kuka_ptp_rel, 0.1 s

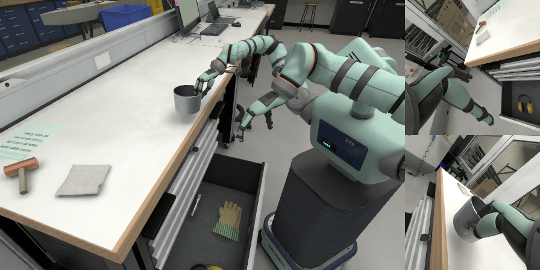R joints 59 129 -30 116 123 -41 29, 519 -377 881, 32 8 -95, 94 14 32, 0, tips 16 42 101, 17 52 107, 4 49 106. L joints 152 42 -90 83 132 -102 105, 529 -30 948, 0 1 -100, -100 0 0, 81, tips 13 10 103, 18 -89 104, 3 -90 105. Torso joints 123. Camera 862 331 1302, -35 -71 -62, -90 44 0

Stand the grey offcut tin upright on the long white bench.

R: PTP_REL {A1 -0.92, A2 -0.15, A3 -0.83, A4 -2.98, A5 -0.12, A6 -0.71, A7 0.10}
